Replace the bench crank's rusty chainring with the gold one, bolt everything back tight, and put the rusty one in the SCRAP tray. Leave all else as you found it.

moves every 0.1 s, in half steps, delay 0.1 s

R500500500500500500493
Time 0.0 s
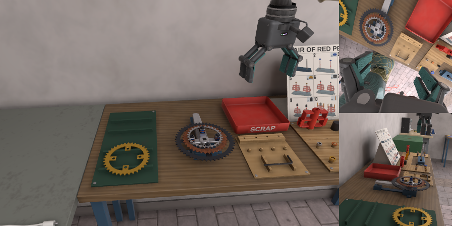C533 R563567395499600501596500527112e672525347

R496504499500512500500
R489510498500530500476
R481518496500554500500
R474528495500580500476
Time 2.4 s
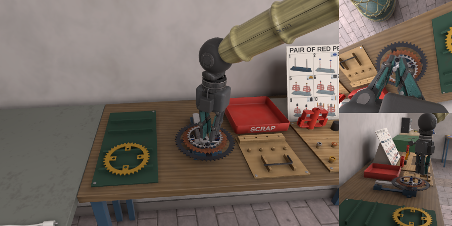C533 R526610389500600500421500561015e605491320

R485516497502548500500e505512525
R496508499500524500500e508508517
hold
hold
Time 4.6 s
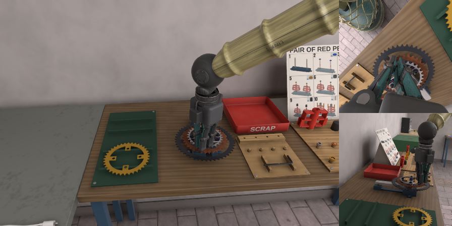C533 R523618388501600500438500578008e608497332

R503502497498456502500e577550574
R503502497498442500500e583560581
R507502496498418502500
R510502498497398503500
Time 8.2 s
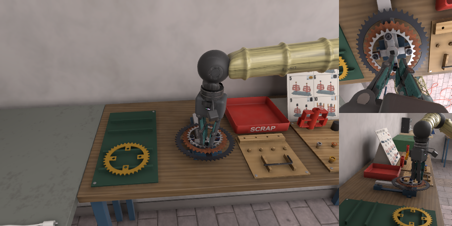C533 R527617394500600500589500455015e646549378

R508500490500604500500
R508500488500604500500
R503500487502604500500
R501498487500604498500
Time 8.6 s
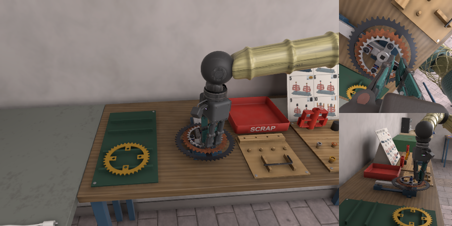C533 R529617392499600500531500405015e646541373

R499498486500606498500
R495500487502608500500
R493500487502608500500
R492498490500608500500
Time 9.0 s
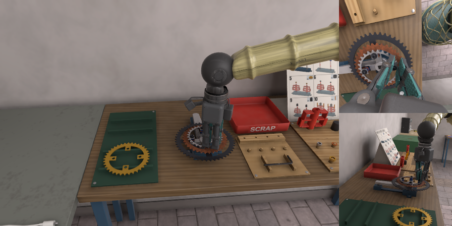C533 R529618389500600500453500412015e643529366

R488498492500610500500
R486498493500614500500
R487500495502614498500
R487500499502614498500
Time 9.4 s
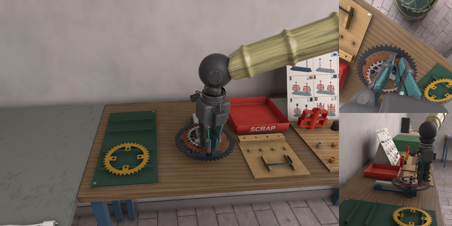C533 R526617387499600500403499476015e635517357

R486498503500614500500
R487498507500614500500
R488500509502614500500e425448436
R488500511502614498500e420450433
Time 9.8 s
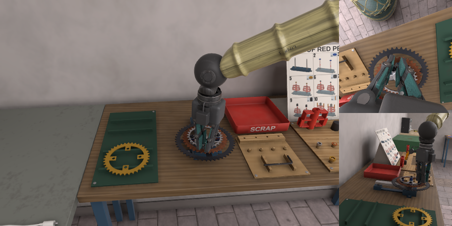C533 R524617387500600499419500558015e622506345

R492498512502614498500e421458437
R497500513502608500500e428468440
R498500509500568500500e458484466
R498500502500526500485e495498497
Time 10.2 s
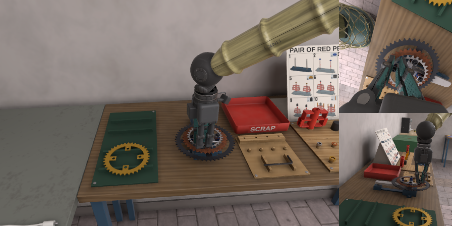C533 R522618390500600500490500599015e605497331

R502502500500500500500e515506515
R502502498500488500500e528512525
R501502494500464500500e548524543
R502502491500436500500
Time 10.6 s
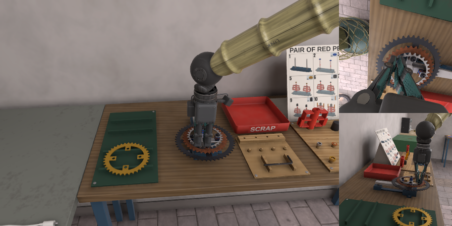C533 R522618390500600500498500600008e607497333

R504502489498420500500
R506502491498404500500
R510502490498390502500
R511502494498384502500
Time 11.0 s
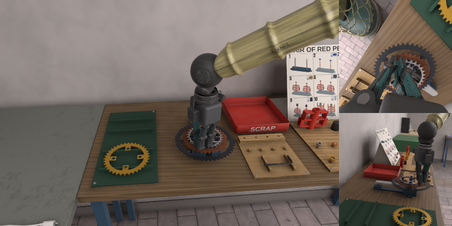C533 R522618388501600501444500583008e618504343

R513502495498382500500
R512502499498384500500
R513502503498384502500
R510502508498392502500e541548540
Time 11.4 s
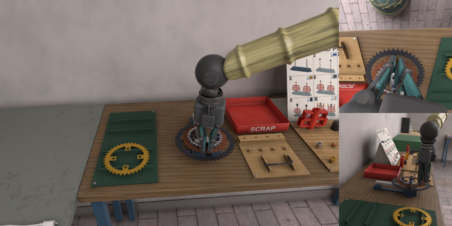C533 R526617386501600501401501513008e632516355

R508502509498404502500e529538529
R504502511500404500500e527542531
R504502511500396500500e528552537
R503502514498392502500
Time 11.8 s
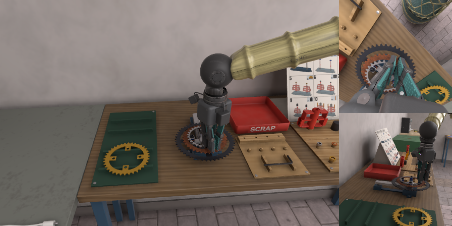C533 R529617387501600500419501442008e640525363

R499502515498392502500
R497502515498392502500
R493502514498392502500
R491504514501394504500
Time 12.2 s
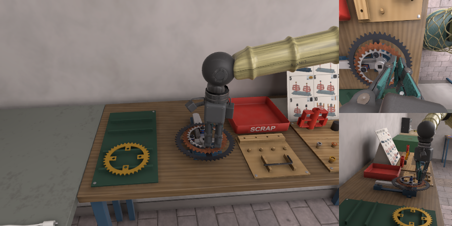C533 R530617390501600500485500401008e646537370

R486504513501394504500
R484502512498394502500
R482502510498394502500
R481502506499394504500
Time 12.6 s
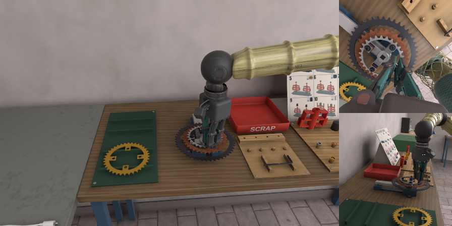C533 R529617393501600500560499420008e647546376

R478502505499394504500
R478502501499394504500
R477502499499394504500
R478502494499392504500
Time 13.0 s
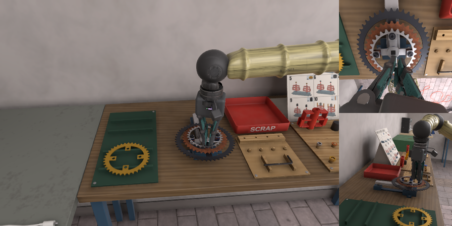C533 R527617394501600500599499486008e645554381

R480502494499404504500
R487502495499444504500
R491502496
hold
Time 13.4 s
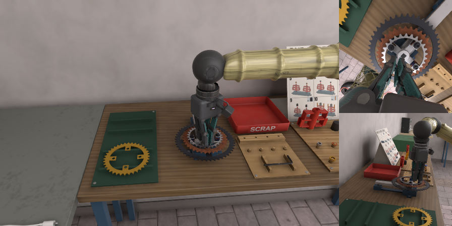C533 R524617394501600500588499548008e644560384

hold
R493500497500506502510
R496500499500518502507
R500498500500554502500
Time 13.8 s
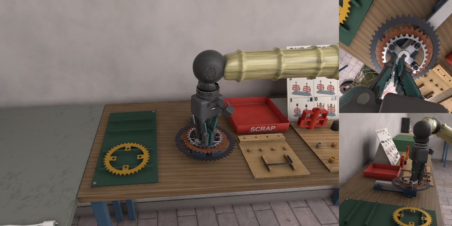C533 R524617394501600500588499548008e644560384

R511498502500590500500
R512496499500604502500e513472483
R510498498502604500500e513472483
R511498496500604500500
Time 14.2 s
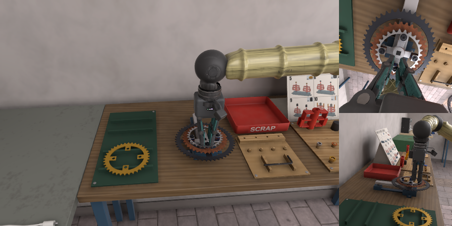C533 R526617394500600500600500493016e645555381

R509498492500604500500
R508498490502604500500
R508500490502604500500
R508500490500604500500
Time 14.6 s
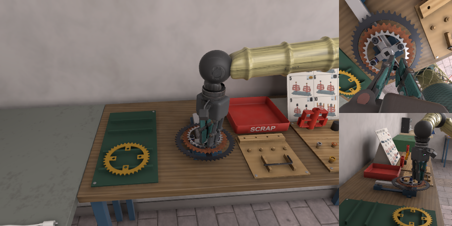C533 R528617393500600500565500424015e647547377

R505498487500604500500
R501498487500604500500
R497498486500606498500
R495500487500608498500
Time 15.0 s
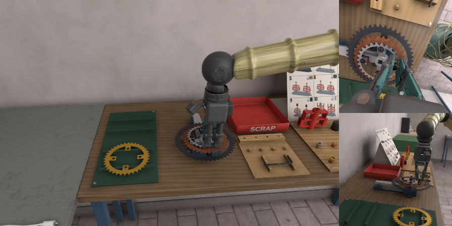C533 R529617390499600500492500400015e646537371

R493500487502608500500
R492498490502608500500
R490498490500610500500
R486500493500614500500
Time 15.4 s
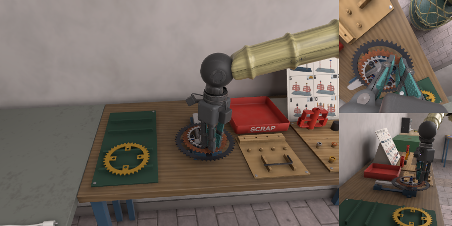C533 R528617388500600500422500437015e641526363

R487500497502614498500
R485498499502614498500
R484498501500614500500
R487500505500614500500
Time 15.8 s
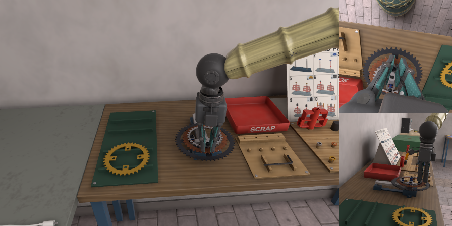C533 R525617387500600500402500518015e630513353

R490500510502614500500
R490498510502614498500
R492498512500614498500
R495500513502608500500
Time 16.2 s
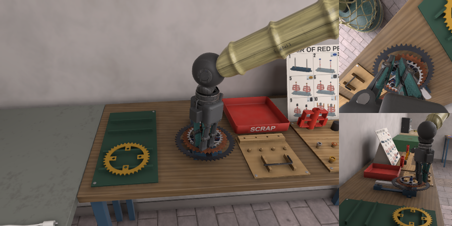C533 R522617388500600500450500587015e617502341

R498500509502570500500
R500500502500526500485e495498497
R502502500500500500500e518510519
R502502500500488500500e528516527
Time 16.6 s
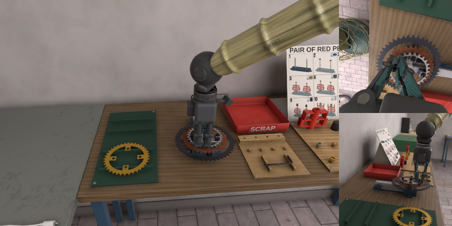C533 R522617390500600500501500600013e608498334

R501502494500462500500e546528543
R502502491500434500500
R504502489498418500500
R506502489498402500500
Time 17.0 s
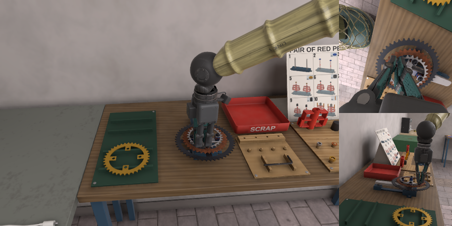C533 R522617389500600500475500597008e616503341

R510504490498388502500
R511502494498384502500
R513506495498386500500
R512506498498396500500
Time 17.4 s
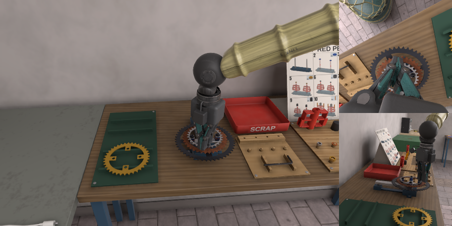C533 R524617387500600501414500551000e629513353

R510506500498406500500
R511506502498404500500e531540532
R511506504498396500500e531542532
R509506506498392500500e535552538
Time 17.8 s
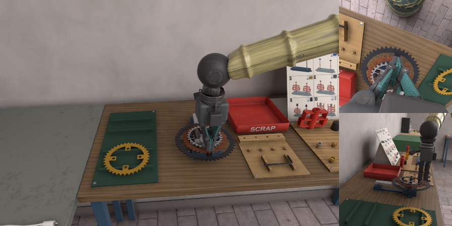C533 R527617387500600501402500479000e638522361

R510506510498390500500
R500500500500500500500
hold
hold
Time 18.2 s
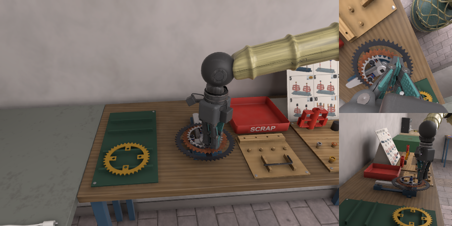C533 R528617388499600500425500434000e643529366

hold
hold
R500500500500500500515
R498502500500506500500
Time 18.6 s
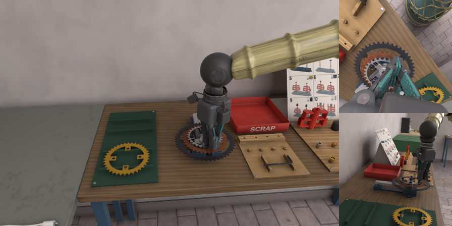C533 R528617387500600501418500442000e642528365

R498504500498518498500
R496506499500552498500
R489504496500588498500
R485502495500606498500
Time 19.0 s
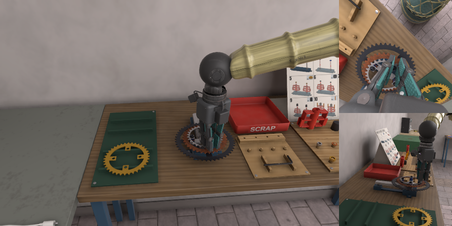C533 R527617387500600500409500459014e640525363

R485504497502608498500
R488504501502608500500
R486502503502610500500
R487502507500610500500
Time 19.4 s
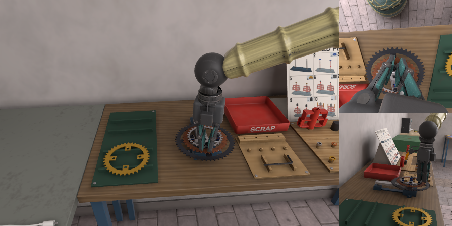C533 R525617387500600500407500536014e630513354

R490502508500608500500
R492502510502608500500
R494502511502600498500
R495502507502562498500
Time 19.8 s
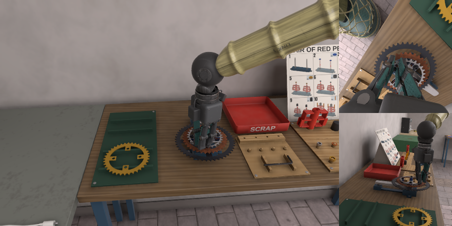C533 R522617389500600500463500593013e617503342

R499502504500522500484e496498499
R500504500500500502500
R502504498500484500500
R500506492500446500500
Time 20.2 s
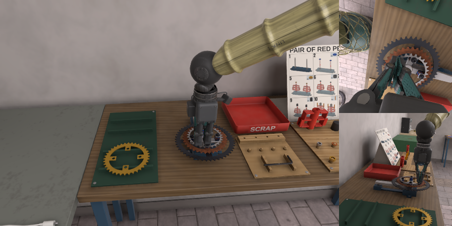C533 R522617390500600500490500600000e613501339

R503506487498406500500
R508506488498388502500
R510506490497386503500
R512506491496386501500
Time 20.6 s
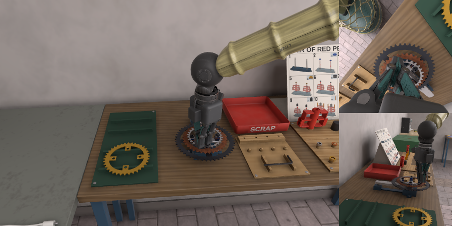C533 R523617388501600501437500578000e623507348

R513506495498384500500
R514506497498384500500
R513506501496386501500
R513506503496386501500
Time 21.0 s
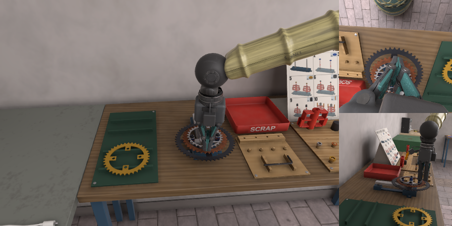C533 R526617387501600501400501504000e635519359

R512506508497384503500
R510506510498386502500
R509506512498390500500
R505506513498392500500
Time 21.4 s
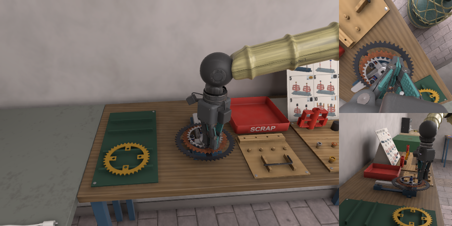C533 R528617388500600500430500428000e644532368

R503506516498390500500
R501506516498392500500
R497508517500394500500
R493508516500394502500
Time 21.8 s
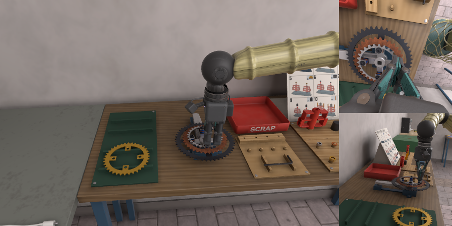C533 R529617390500600500503500400000e647543374

R491506514498394500500
R490506512500392500500
R488506511500392502500
R487506507500392500500
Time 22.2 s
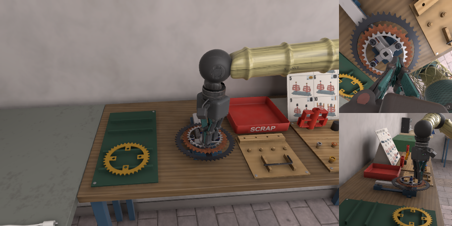C533 R528617393500600500574499432000e647552379

R485506505500392500500
R484506503500392502500e490544522
R485506499500392502500
R487506499500404502500
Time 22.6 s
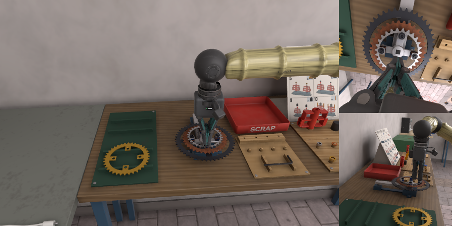C533 R525617394501600500600499506000e645559384

R492506502500444502500
R497506503
hold
hold
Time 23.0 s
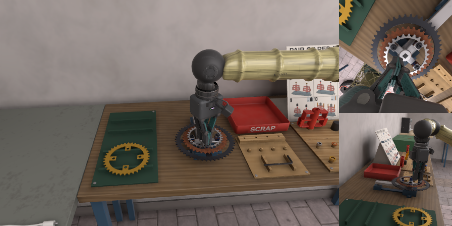C533 R524617393501600500587500549000e643563386

R499506504500506500509
R501504504500518500500
R508504507502554502500
R514504507504588501500
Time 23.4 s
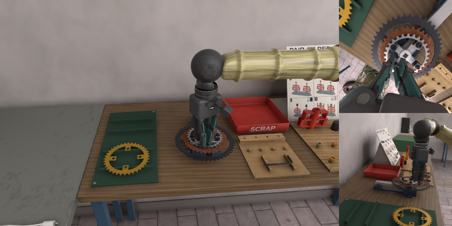C533 R524617393501600499590499544014e643563386

R515504503502604500500
R512502499502606500500e513472483
R513502495502606500500
R512502491502604500500
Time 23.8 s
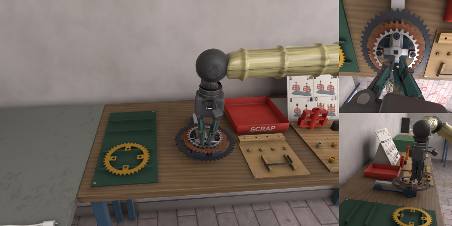C533 R526617394500600500596500473013e646557382

R510504490502604498500
R508502490502604498500
R506502489502604500500
R503502487502606500500
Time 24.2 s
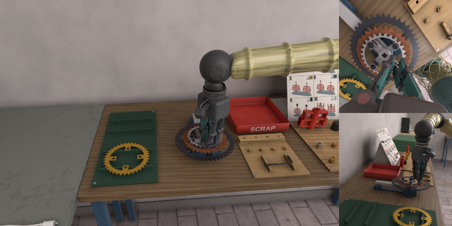C533 R529617392501600500550500413013e647548377

R501502485500604500500
R497502486500604500500e491460477
R496500489502604498500e485458477
R494500489502606498500
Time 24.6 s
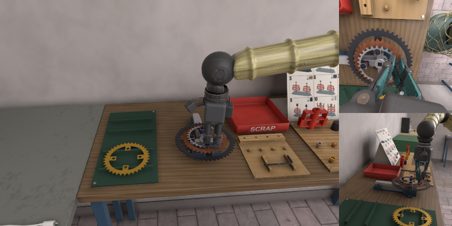C533 R529617389500600500473500404012e646539372

R491500488502608500500
R490502490502608500500
R488502492500608500500
R487500495500610500500
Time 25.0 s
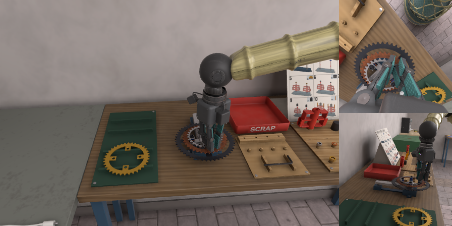C533 R527617387500600500412500453013e641528365

R485500499500612498500
R484502501502614498500
R485502505502614500500
R488502509502614500500
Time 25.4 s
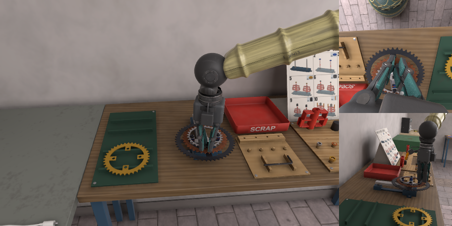C533 R524617387501600500406501535014e631516356

R490502510502614500500
R492502512502614500500
R497502513502612500500
R498502511500580500500
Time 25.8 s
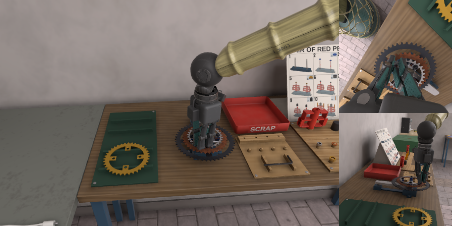C533 R522617389500600500466500594013e619505344

R499502504500534500484
R500504500500504500500
R502504498500492500500
R501506494500458500500
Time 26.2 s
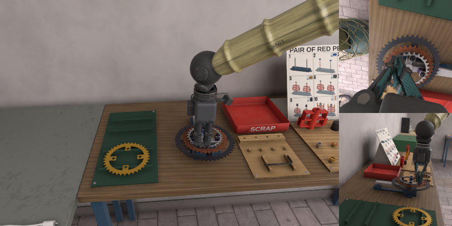C533 R522617390500600500501500600000e613501339

R502506489500414500500
R505506487498388502500
R507506486497382503500
R510506490496382501500
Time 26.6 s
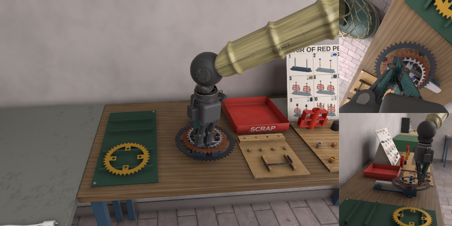C533 R522617389501600501451500587000e621506346

R512506491498382500500
R513506495498382502500
R514506497497382503500
R515506501496384501500
